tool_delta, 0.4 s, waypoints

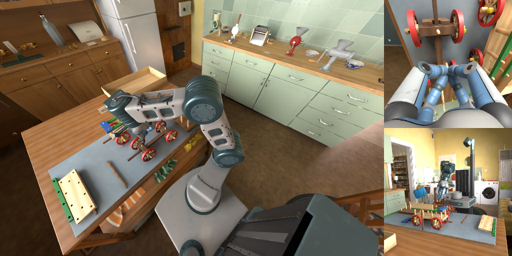R -237 525 404, -2 94 33, -1 -33 94, 6, tips 0 -13 157, 13 0 157, 0 12 157, -12 0 157. Base. Camera 1490, 0 79 62, 100 0 0

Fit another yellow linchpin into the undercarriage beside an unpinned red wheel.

R479399501495509502494t500507496i488500494m500487493r510500494 B500500501
